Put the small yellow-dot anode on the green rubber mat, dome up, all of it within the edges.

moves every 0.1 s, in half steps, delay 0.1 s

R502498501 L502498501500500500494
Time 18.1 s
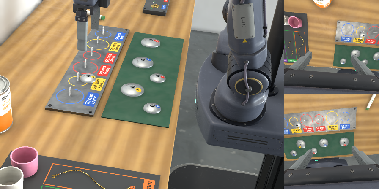C532 R502613598500600500515500599110e575560627 L479619493500600500515500599110e557562483

L502506515
L500520538500498500483
L498536563500494500500
L494548581500492500489
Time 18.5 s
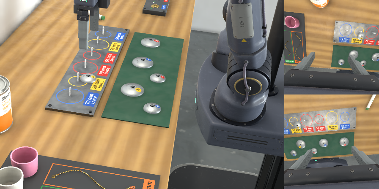C532 R502613598500600500515500599110e574560627 L478623501500600500513500599093e555563485

L493556590500492500500
L494562591500492500490
L495566587501492503500
L495568582501492503496
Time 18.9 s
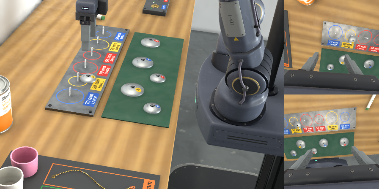C532 R502613598500600500515500599110e574560627 L477636519500600500507500600072e548564490

L496574581502492501500
L494576577500494500500
R503500499 L496582573500494500500
L496586566502492501500
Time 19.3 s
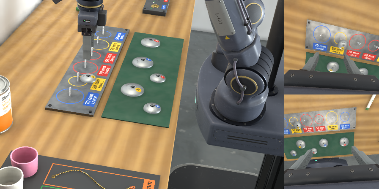C532 R502613598500600500515500599110e575560627 L475653536500600499502501600068e539568498

L497586553502492501500
L499580539
L500568526502498501500
L501550513
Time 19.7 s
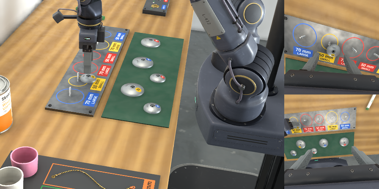C532 R502613598500600500515500599110e575560627 L475670545500600500498500600068e530573505

L501528503
L501510498
hold
hold
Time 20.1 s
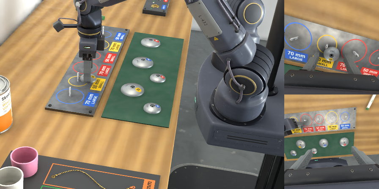C532 R502613598500600500515500599110e575560627 L475674545500600500498500600068e529574506

L502498501
hold
hold
L503496502
hold
L503498499
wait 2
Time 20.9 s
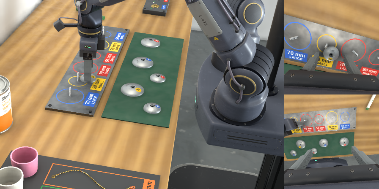C532 R502613598500600500515500599110e575560627 L475674546500600500498500600068e529574506

hold
L503504499
L504508498498500499500
L504510498
L503510499
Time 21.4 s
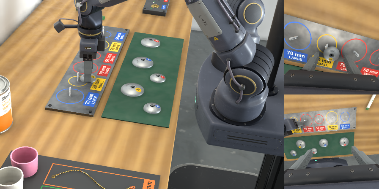C532 R502613598500600500515500599110e575560627 L475675545500600500498500600068e528574506

L503510499
L503510499
L501510498
L500508500
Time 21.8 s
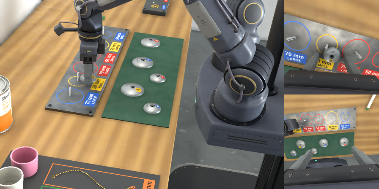C532 R502613598500600500515500599110e575560627 L475677545501600500498500600068e527575507

L500508500
L502508501
L503498499
hold
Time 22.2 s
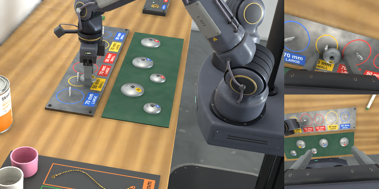C532 R502613598500600500515500599110e575560627 L475678545500600500498500600068e527575507

hold
hold
hold
L500498500
L500498500500500500472
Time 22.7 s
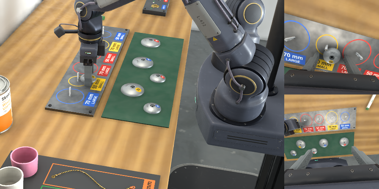C532 R502613598500600500515500599110e575560627 L475678545500600500498500600068e527575507

hold
hold
hold
hold
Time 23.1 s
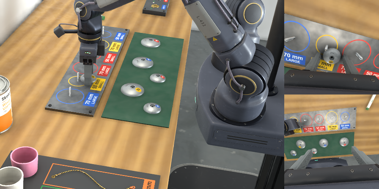C532 R502613598500600500515500599110e575560627 L475678545501600500498500600049e527575507

hold
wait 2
L505490496
L512472489
L524462473
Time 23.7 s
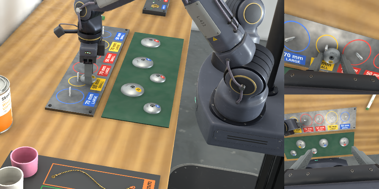C532 R502613598500600500515500599110e575560627 L475677545501600500498500600049e529574506

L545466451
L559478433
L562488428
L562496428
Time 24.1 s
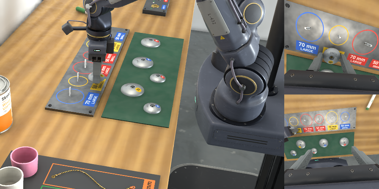C532 R502613598500600500515500599110e575560627 L485671534500600500498500600049e540567496

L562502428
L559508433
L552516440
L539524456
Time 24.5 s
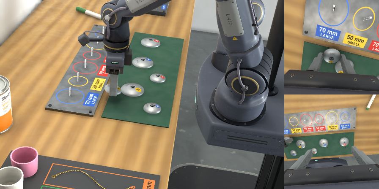C532 R502613598500600500515500599110e574560627 L497672519500600500498500600049e550563489

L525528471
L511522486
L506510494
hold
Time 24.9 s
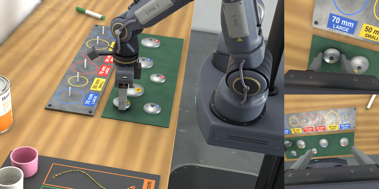C532 R502613598500600500515500599110e574560627 L502678514501600500498500600049e550564487

hold
hold
L502500501
L502506501501500503500
L502508501
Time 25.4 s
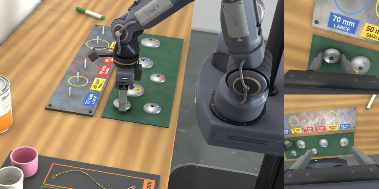C532 R502613598500600500515500599110e574560627 L502678514500600500498500600049e550564487

L502508501
L502508501
L502498501
hold
